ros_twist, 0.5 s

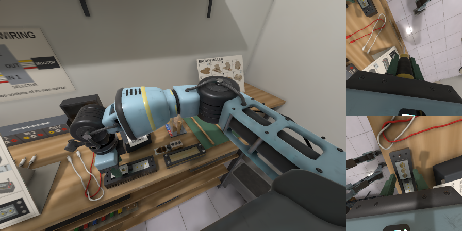R 452 78 75, -1 0 -100, 100 -1 -1, 47. L 348 319 260, 1 0 -100, -82 57 -1, 29. Base. Head -21 39. Camera 194 -31 472, 72 -28 -63, -36 -93 0

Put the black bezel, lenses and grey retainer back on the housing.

right_twist: {linear: {x: 0.044, y: -0.179, z: 0.058}, angular: {x: 0.00, y: 0.00, z: 0.00}}
right_gripper: {position: 0.047}
left_twist: {linear: {x: 0.000, y: 0.000, z: 0.000}, angular: {x: 0.00, y: 0.00, z: 0.00}}
left_gripper: {position: 0.000}
cmd_vel: {linear: {x: 0.000, y: 0.000}, angular: {z: 0.000}}
head: {pan: 0.00, tilt: 0.00}
